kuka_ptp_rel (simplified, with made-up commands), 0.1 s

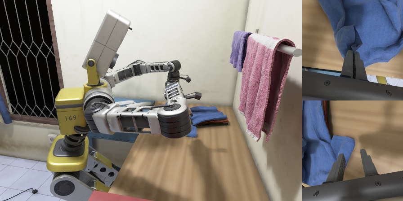R joints 107 47 -97 123 -104 66 84, 457 -97 128, 50 26 -83, 3 -96 -29, 33. L joints 98 37 -84 94 -87 103 24, 471 169 129, 5 8 -100, -56 -82 -9, 2. Torso joints 248. Base. Camera 69 -918 563, 22 91 -36, 97 -24 1

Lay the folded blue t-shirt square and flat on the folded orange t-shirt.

R: PTP_REL {A1 -0.07, A2 0.97, A3 0.10, A4 -0.14, A5 0.91, A6 0.09, A7 -0.86}
L: PTP_REL {A1 -0.15, A2 -0.76, A3 -0.35, A4 0.81, A5 -0.92, A6 -0.40, A7 -0.13}
L: GRIP(0.5)
